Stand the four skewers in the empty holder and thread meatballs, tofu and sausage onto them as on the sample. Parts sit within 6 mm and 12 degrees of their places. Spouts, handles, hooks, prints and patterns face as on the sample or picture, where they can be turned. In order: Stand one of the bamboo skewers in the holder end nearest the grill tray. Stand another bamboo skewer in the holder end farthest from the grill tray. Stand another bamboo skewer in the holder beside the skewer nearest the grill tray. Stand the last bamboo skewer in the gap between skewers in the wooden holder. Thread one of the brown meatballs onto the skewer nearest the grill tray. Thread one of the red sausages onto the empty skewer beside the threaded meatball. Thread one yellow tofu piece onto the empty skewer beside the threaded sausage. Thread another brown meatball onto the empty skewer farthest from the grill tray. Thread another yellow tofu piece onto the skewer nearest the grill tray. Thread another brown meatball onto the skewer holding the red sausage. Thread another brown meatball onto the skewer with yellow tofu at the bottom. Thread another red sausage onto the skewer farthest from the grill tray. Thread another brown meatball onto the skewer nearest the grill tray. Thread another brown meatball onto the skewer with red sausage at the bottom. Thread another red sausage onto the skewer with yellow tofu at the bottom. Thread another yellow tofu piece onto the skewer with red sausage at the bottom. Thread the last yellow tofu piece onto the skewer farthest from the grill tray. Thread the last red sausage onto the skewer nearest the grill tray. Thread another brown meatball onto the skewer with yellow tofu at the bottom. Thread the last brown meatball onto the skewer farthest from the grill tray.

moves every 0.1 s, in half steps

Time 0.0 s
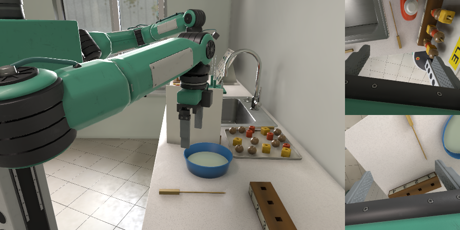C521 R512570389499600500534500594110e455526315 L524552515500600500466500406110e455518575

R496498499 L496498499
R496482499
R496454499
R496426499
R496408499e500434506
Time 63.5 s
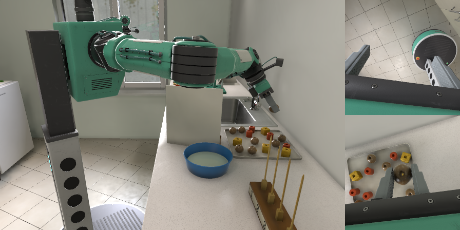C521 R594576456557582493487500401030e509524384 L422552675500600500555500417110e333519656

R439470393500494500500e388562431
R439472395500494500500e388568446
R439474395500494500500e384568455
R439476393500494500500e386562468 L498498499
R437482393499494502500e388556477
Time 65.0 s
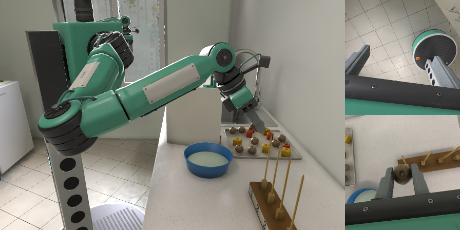C521 R559567396557582499497501400030e444553368 L422552675500600500555500417110e333519656

hold
R517498498
R536498497
R547500496
R543502495e539494500
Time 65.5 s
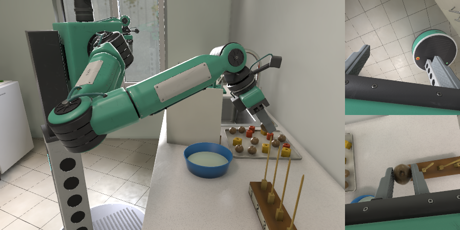C521 R566567395557582499497501400030e450551367 L422552675500600500555500417110e333519656

R526508496
R507514498
R496518499
R494518500
R496520501
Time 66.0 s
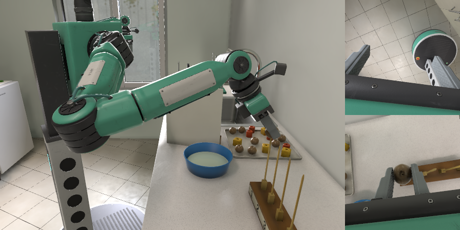C521 R568571395557582499497501400030e452551368 L422552675500600500555500417110e333519656

R498522499
R499516498
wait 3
R498500499500500500510
hold
hold
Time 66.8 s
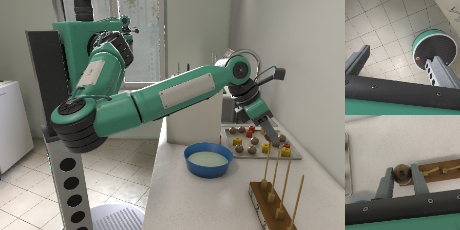C521 R568574395557582498497500400030e451552368 L422552675500600500555500417110e333519656

hold
hold
hold
hold
hold
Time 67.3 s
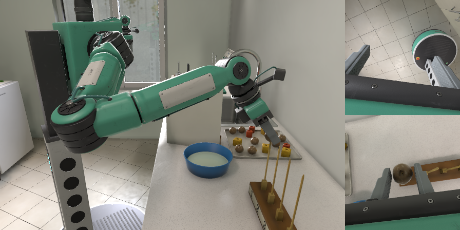C521 R568574395557582498497500400040e451552368 L422552675500600500555500417110e333519656

R498490499
R500474500e510500501
R500462500e515498500
R501458498e513492497
R501468498e513494499
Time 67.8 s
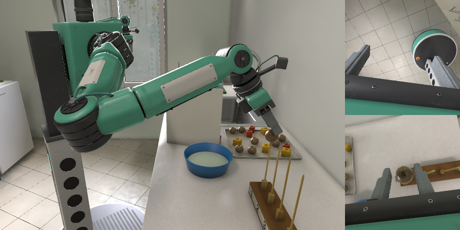C521 R569567395557582499497500400040e453551367 L422552675500600500555500417110e333519656

hold
hold
hold
R498498499500502500473
hold
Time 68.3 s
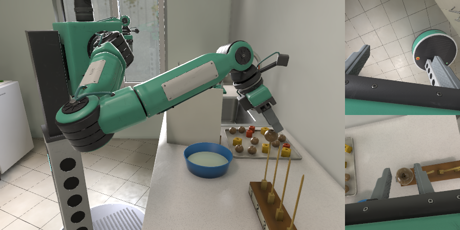C521 R569566395557582498496500400029e454551367 L422552675500600500555500417110e333519656

hold
hold
R498510499
R498528499
R497546497
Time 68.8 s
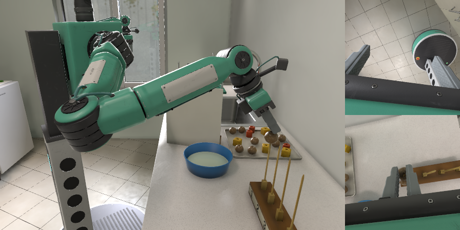C521 R569569395557582498496500400013e453551367 L422552675500600500555500417110e333519656

R497564497e482516504
R499576498e484518504
R499580498e484516504
R499582498e486516505
R499582498e489512503
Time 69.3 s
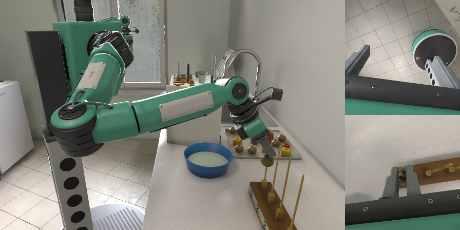C521 R569589395557582498496500400013e449554368 L422552675500600500555500417110e333519656

R499576498e493514504
R497562495
R497542495
R497520497
hold
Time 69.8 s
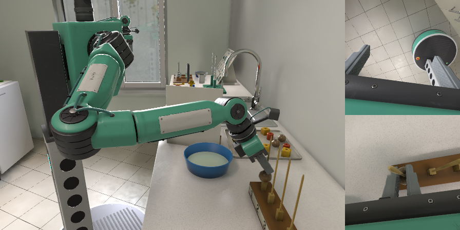C521 R569599395557582498496500400013e448556369 L422552675500600500555500417110e333519656

R499502498
hold
R486488498
R461468498
R454450519500502500523e467496500
R463440554500508500500e496498499
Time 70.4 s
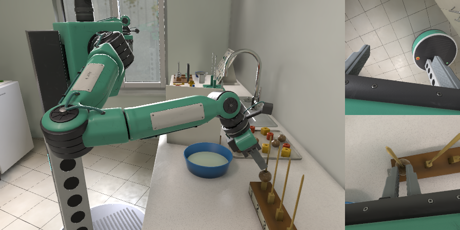C521 R563594396557582498495500400017e443556369 L422552675500600500555500417110e333519656

R485444587500514500500e540496498
R509454606500516500500e580490496
R526464612500518500500e612478498
R535474612500520500500e633464504
R541482610500520500500e649444514
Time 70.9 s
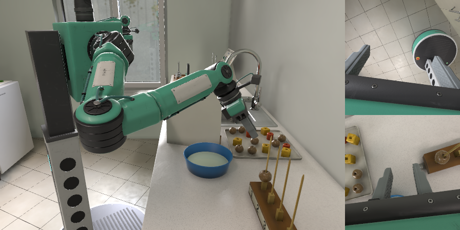C521 R564583420556582490482500402036e465551369 L422552675500600500555500417110e333519656

R547488605500520500500e657412525
R554494603500520500500e661384540
R558504602502518501500e655390562
R562508601502518501500
R565510600502520501500
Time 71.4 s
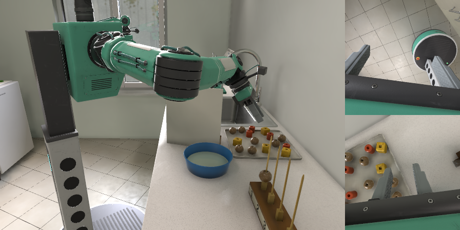C521 R581583451553582478462499407036e507525382 L422552675500600500555500417110e333519656

R563518597500522500500
R563526597501524498500
R560538592501526498500
R558552586502528501500
R554566576502532501500
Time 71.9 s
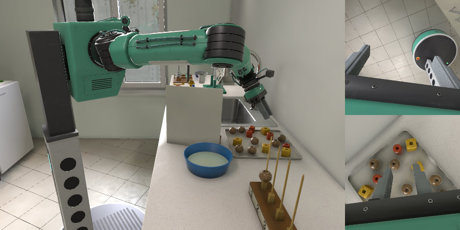C521 R598592476546582466442499419036e536515415 L422552675500600500555500417110e333519656

R551578565501536498500
R543580555501534498500
R535568547501528498500
R523544529502520499500
R510520511
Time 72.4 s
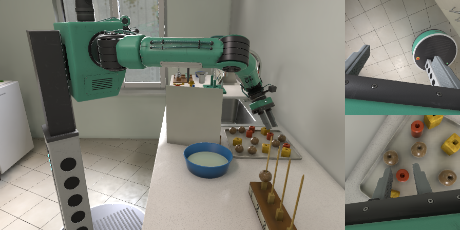C521 R609611491535582454421500438036e547524443 L422553676500600500555500417110e333519656

R501502498
R499496496500500500500
hold
hold
R501526498500500500497
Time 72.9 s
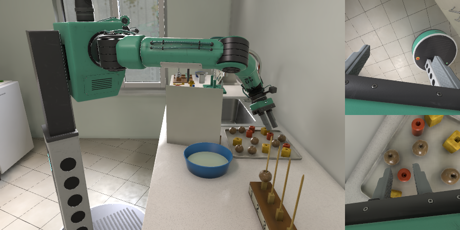C521 R610611491535582454421500439036e547525444 L422552675500600500555500417110e333519656

R498550499500500500496
R496552499
R498540499500498500497e503514521
R499522498e501506513
R499506498501500498497
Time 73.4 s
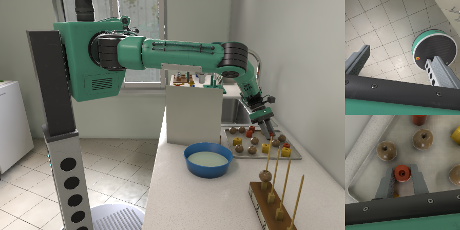C521 R610622491535582454421499439029e548529448 L422552675500600500555500417110e333519656

R499500498
R499500498500500500497
hold
hold
hold
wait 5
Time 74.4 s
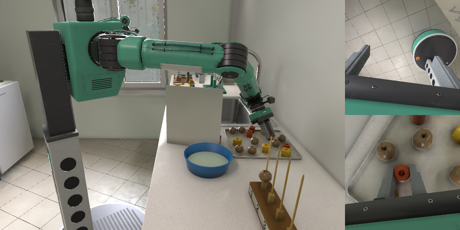C521 R609622491535581454421500439024e548530448 L422552675500600500555500417110e333519656

R501466498
R499430496
R492402481502494501500
R481396462502488501500
R469406436500478500500
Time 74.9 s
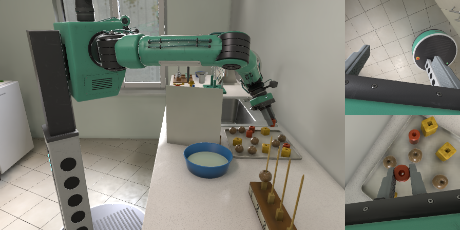C521 R607602486538582457425500434024e545521436 L422553676500600500555500417110e333519656

R462424416500470500500e455466381
R457436404500468500500e439474370
R455438403499468502500
R453440403499470502500
R451442402500472500500
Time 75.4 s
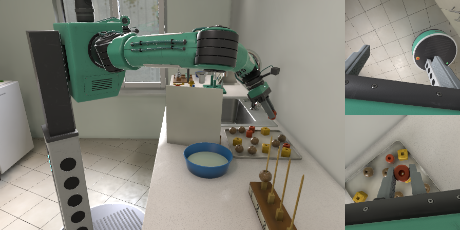C521 R595584462548582470448500415024e527517401 L422552675500600500555500417110e333520656

R450448400498474499500
R448450399498478499500
R448454397500480500500
R448458397500480500500
R445460396500482500500
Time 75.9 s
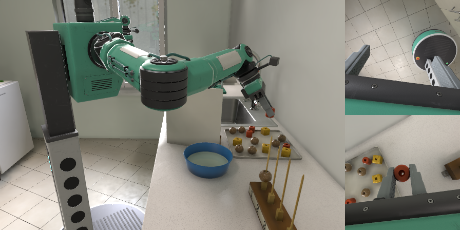C521 R582572435554582481467500406024e495531375 L422552675500600500555500417110e333520656

R445460396500482500500e381566458
R445462395499482502500e382566469
R447468393498482499500e387558481
R448476389498482499500e390550487
R451484388500482500500e396544495
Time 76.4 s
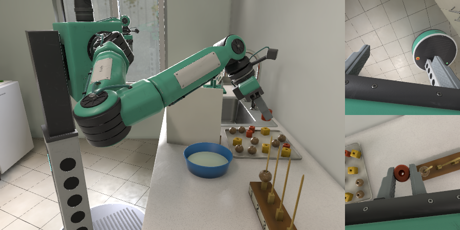C521 R568564406556582491483500401024e463548368 L422552675500600500555500417110e333519656

R454498384500482500500e404536502
R460508386500484500500e416528505
R468514401498486499500e436524508
R475512421498488499500e455516507
R485508457
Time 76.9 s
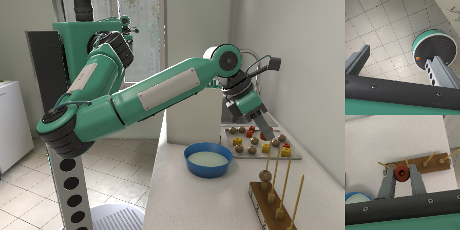C521 R559566381557582498496500400024e443555369 L422552675500600500555500417110e333519656

R494502484
hold
hold
hold
hold
R515502498
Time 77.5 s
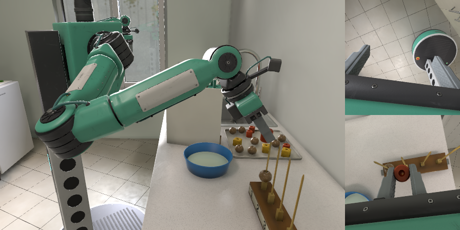C521 R559566381557582498496500400024e442556369 L422552675500600500555500417110e333519656

R532504498
R542506499
R538506498
R523512498e525498500
R507516498500500500500e503510503
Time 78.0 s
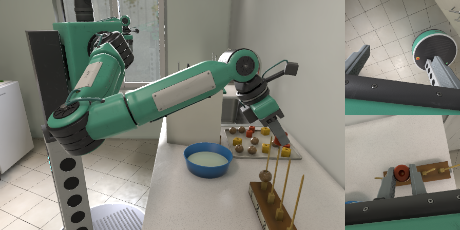C521 R568569381557582498496500400024e449553368 L422552675500600500555500417110e333519656

R496518499
R496520499
R496522499
R498526499
R499522498
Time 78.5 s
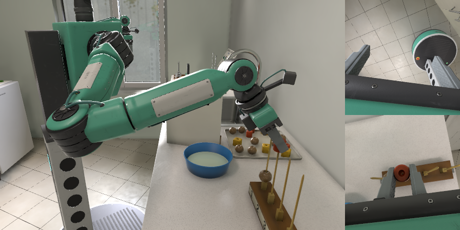C521 R568574381557582498496500400024e448555369 L422552675500600500555500417110e333519656

hold
hold
hold
R499528498499500502497e495510503
R499554498e488518505
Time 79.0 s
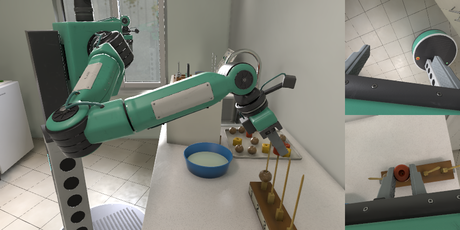C521 R568576381557582498496500400024e447555369 L422552675500600500555500417110e333519656

R497568497
R499572498502500501500
R499574498e488518507
R497574497e492520508
R499574496e494518507
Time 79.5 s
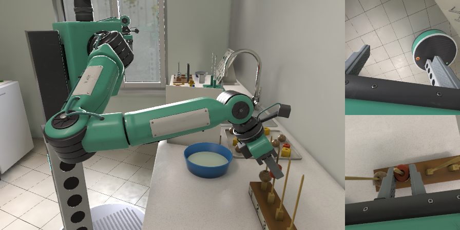C521 R568594380557582498496500400023e444560370 L422552675500600500555500417110e333519656

R499572498e496518507
R497562497e496516507
R497548497e498512506
R499530498
R499514498
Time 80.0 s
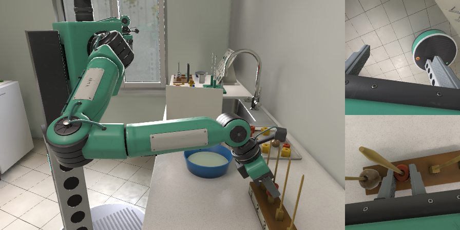C521 R568606380557582498496500400023e444563372 L422552675500600500555500417110e333519656

hold
hold
R499506498
R499502498499500502512
hold
